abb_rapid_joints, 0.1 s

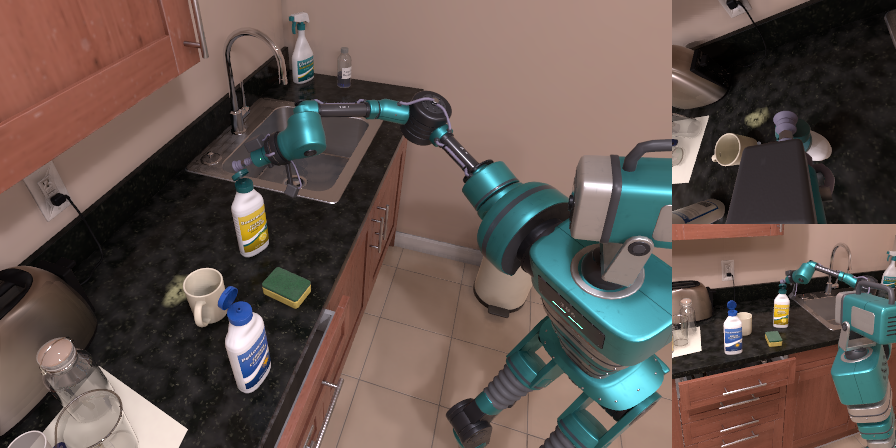R joints 12 111 18 77 -106 45 -129, 520 -569 386, 73 -49 -47, -62 -77 -16, 40. Torso joints 411. Camera 666 239 927, -32 -67 -67, -90 43 0
MoveAbsJ [11.9,111.0,17.7,76.9,-106.2,45.4,-129.4], vmax, fine, tool0;
g_MoveTo 40.0;
Set_torso [411.2];

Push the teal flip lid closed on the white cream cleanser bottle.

MoveAbsJ [13.3,110.5,16.5,79.9,-108.7,46.2,-126.4], vmax, fine, tool0;
